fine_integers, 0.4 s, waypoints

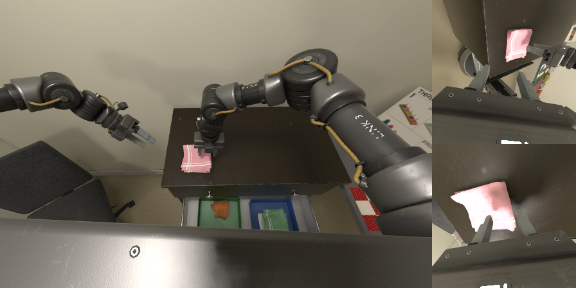R 470 56 439, -2 12 -99, 7 -99 -12, 51. L 459 282 526, -9 -61 -79, -12 -78 62, 60. Base. Camera 120 4 1054, 54 2 -84, 4 -100 0
46992,5609,43858,-30212,-1098,164,5059,45923,28165,52620,24677,-1920,-643,5993,0,0,0

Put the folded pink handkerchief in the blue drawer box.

47058,6131,43134,-30258,-1110,68,5059,45639,29029,53275,24672,-2043,-716,5993,-16,-1,-2
